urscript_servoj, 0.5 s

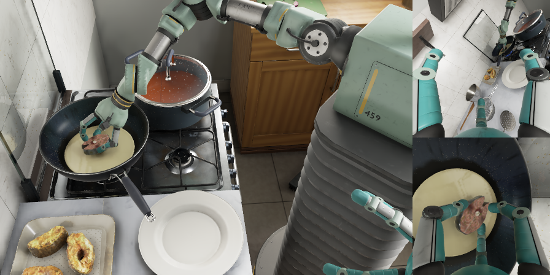R joints 22 90 -54 92 56 -34 131, 440 -678 77, 56 -31 -77, -8 -94 32, 48, tips 0 -36 147, 20 12 144, -31 19 147. L joints 49 43 -27 121 -82 60 -153, 438 55 411, 10 -99 -7, -94 -7 -32, 142, tips 0 82 147, 71 -41 147, -71 -41 147. Torso joints 473. Camera 837 97 960, -52 -44 -73, -65 76 0
servoj([0.3893, 1.5790, -0.9361, 1.6048, 0.9796, -0.5896, 2.2843]) # right
rq_move(170) # right
set_thumb([0.000, -0.036, 0.147]) # right
set_index([0.020, 0.012, 0.144]) # right
set_middle([-0.031, 0.019, 0.147]) # right
servoj([0.8504, 0.7478, -0.4713, 2.1057, -1.4383, 1.0493, -2.6643]) # left
rq_move(0) # left
set_thumb([0.000, 0.082, 0.147]) # left
set_index([0.071, -0.041, 0.147]) # left
set_middle([-0.071, -0.041, 0.147]) # left
set_torso([0.473])

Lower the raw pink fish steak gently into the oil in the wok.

servoj([0.3780, 1.5001, -0.9365, 1.5271, 0.9153, -0.5809, 2.3053]) # right
rq_move(196) # right
set_thumb([0.000, -0.028, 0.145]) # right
set_middle([-0.024, 0.009, 0.144]) # right
